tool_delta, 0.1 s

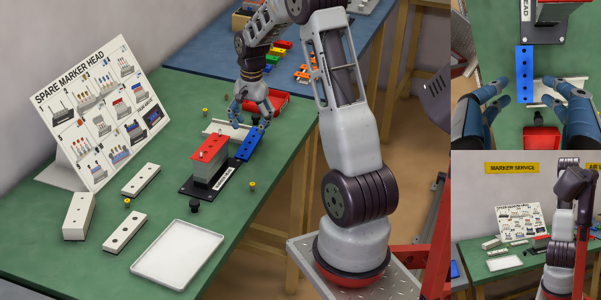R 66 998 1603, 0 100 -1, -91 0 41, 55, tips 19 -36 146, 18 35 147, -18 35 147, -18 -36 147. Base. Camera 1078, 0 56 83, 100 0 0

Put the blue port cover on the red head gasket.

R500500511500500500501t500500500i500501500m500501500r500499500 B500500500
